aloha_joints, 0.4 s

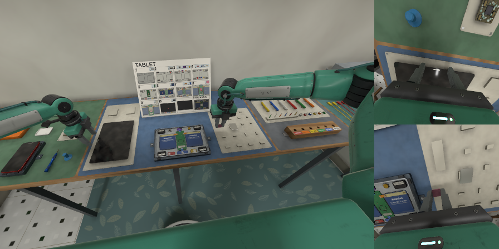R joints 99 45 -115 102 -87 71 56, 581 -242 50, 0 0 -100, 0 -100 0, 22. L joints 88 60 -103 93 93 -73 -58, 599 391 32, 0 -8 -100, 100 -1 0, 60. Torso joints 591. Base. Camera 131 -11 574, 67 -10 -74, -14 -99 0
[1.544, 1.049, -1.800, 1.623, 1.615, -1.273, -1.019, 0.54, 1.732, 0.779, -2.011, 1.782, -1.527, 1.232, 0.976, 0.20, 0.591, 0.000, 0.000, 0.000]

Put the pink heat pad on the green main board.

[1.544, 1.050, -1.799, 1.623, 1.615, -1.273, -1.019, 0.54, 1.717, 0.587, -1.988, 1.813, -1.530, 1.217, 1.198, 0.18, 0.591, 0.000, 0.000, 0.000]
